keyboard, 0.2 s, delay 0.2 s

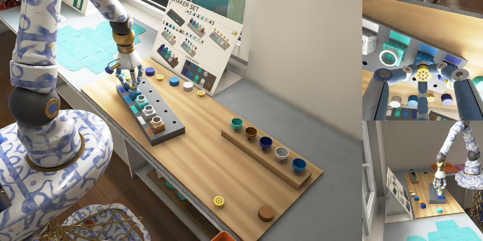R -196 689 921, 1 100 1, -37 -1 93, 23, tips 0 -18 146, 17 10 146, -18 11 146. Base. Camera 798, -2 69 72, 100 2 0

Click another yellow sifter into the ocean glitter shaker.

> f6 x15
